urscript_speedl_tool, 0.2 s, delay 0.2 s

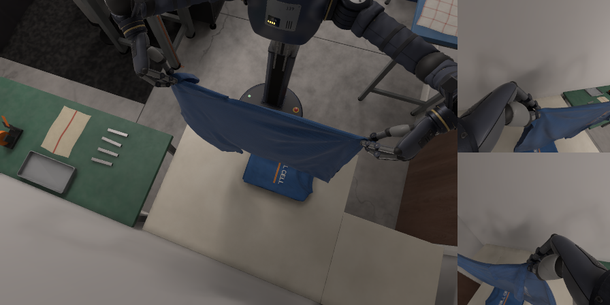R -205 633 387, 67 70 -24, -34 0 -94, 0, tips 13 41 124, 21 50 126, 1 51 126, -12 47 122, -27 49 109. L 307 660 199, -67 70 24, 34 0 94, 0, tips 15 -41 125, 22 -53 126, 5 -49 126, -13 -47 122, -28 -49 109. Base. Camera 2196, -7 96 26, 100 8 0

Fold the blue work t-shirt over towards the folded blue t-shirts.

speedl(in_tool([-0.002, 0.006, 0.002, 0.00, 0.00, 0.00]), a=5) # right
rq_move(254) # right
set_thumb([0.000, 0.000, 0.000]) # right
set_index([0.000, 0.000, 0.000]) # right
set_middle([0.000, 0.000, 0.000]) # right
set_ring([0.000, 0.000, 0.000]) # right
set_little([0.000, 0.000, 0.000]) # right
speedl(in_tool([-0.003, 0.001, -0.001, 0.00, 0.00, 0.00]), a=5) # left
rq_move(254) # left
set_thumb([0.000, 0.000, 0.000]) # left
set_index([0.000, 0.000, 0.000]) # left
set_middle([0.000, 0.000, 0.000]) # left
set_ring([0.000, 0.000, 0.000]) # left
set_little([0.000, 0.000, 0.000]) # left
set_base([0.000, 0.000, 0.00])
